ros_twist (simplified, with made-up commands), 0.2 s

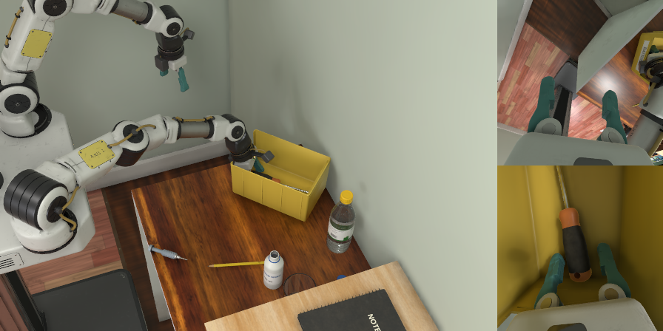R 622 3 29, 31 -23 -92, -58 -81 0, 50. L 462 221 264, 0 0 -100, 41 -91 0, 72. Camera 187 -1123 1488, 22 61 -76, 94 -34 0

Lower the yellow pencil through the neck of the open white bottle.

right_twist: {linear: {x: -0.003, y: 0.005, z: 0.050}, angular: {x: 0.00, y: 0.00, z: 0.00}}
right_gripper: {position: 0.050}
left_twist: {linear: {x: 0.000, y: 0.000, z: 0.000}, angular: {x: 0.00, y: 0.00, z: 0.00}}
left_gripper: {position: 0.072}
